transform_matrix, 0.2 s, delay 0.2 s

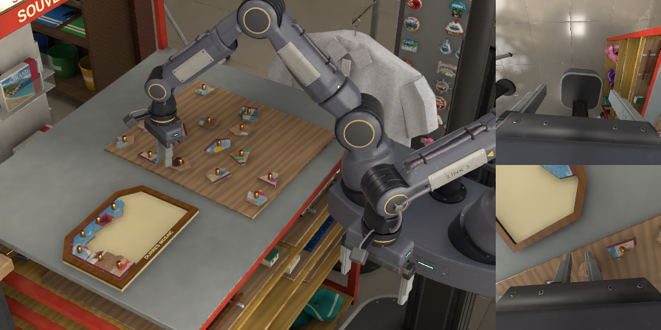R 275 -636 77, 6 -2 -100, -27 -96 0, 23. L 441 66 236, 0 0 -100, 0 -100 0, 110. Base. Camera 1308 476 1281, -60 -49 -63, -62 78 -1
right matrix: 0.962 -0.268 0.057 0.275 -0.267 -0.964 -0.019 -0.636 0.060 0.003 -0.998 0.077; gripper: 0.023
left matrix: 1.000 0.000 -0.002 0.441 0.000 -1.000 0.002 0.066 -0.002 -0.002 -1.000 0.236; gripper: 0.110
base: 0.000 0.000 0.000

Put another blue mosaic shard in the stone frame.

right matrix: 0.836 -0.548 0.029 0.196 -0.547 -0.837 -0.022 -0.627 0.037 0.003 -0.999 0.077
left matrix: 1.000 0.000 -0.001 0.441 0.000 -1.000 0.000 0.066 -0.001 0.000 -1.000 0.236
